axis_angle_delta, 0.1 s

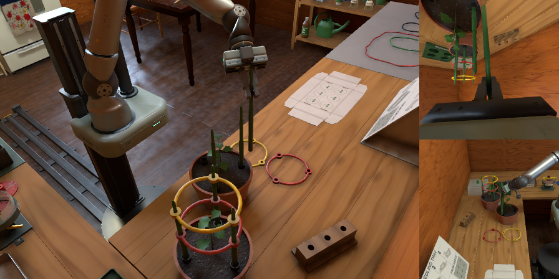R 566 142 345, 63 -52 -57, 64 77 1, 10. Base. Camera 974 -441 815, -53 53 -66, 75 66 -7

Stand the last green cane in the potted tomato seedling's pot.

position: -5.0 -1.6 0.5; rotation: -0.03 0.12 -0.99 4.3; gripper: 0.0
base: 0.0 0.0 0.0
